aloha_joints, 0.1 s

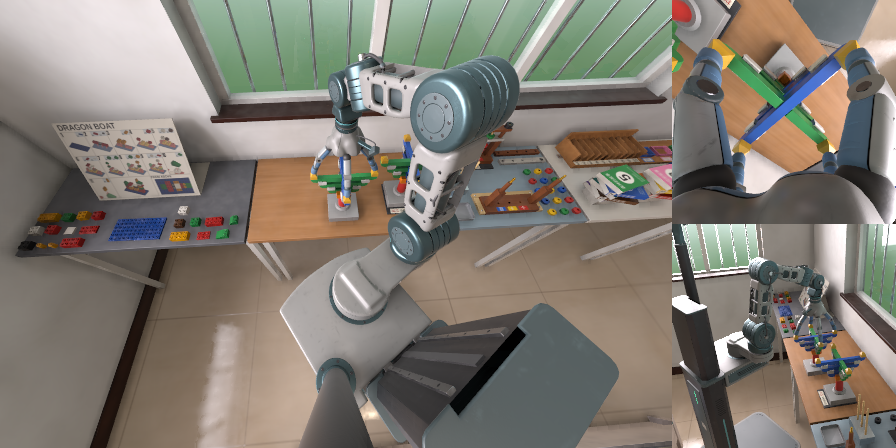R joints 89 -83 4 115 0 61 -64, 385 -200 979, 0 0 -100, 54 84 0, 160, tips 0 -99 156, 99 0 155, 0 98 155, -99 0 154. Torso joints 575. Base. Head -36 61. Camera -8 124 1529, 39 -29 -88, -59 -80 0
[1.546, -1.443, 0.072, 1.999, 0.008, 1.071, -1.114, 1.00, 0.000, -0.099, 0.156, 0.099, 0.000, 0.155, 0.000, 0.098, 0.155, -0.099, 0.000, 0.154, 0.575, 0.000, 0.000, 0.000, -0.636, 1.066]

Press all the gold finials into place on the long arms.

[1.547, -1.445, 0.076, 2.007, 0.007, 1.060, -1.113, 1.00, 0.000, -0.096, 0.157, 0.097, 0.000, 0.155, 0.000, 0.093, 0.158, -0.095, 0.000, 0.157, 0.575, 0.000, 0.000, 0.000, -0.636, 1.066]
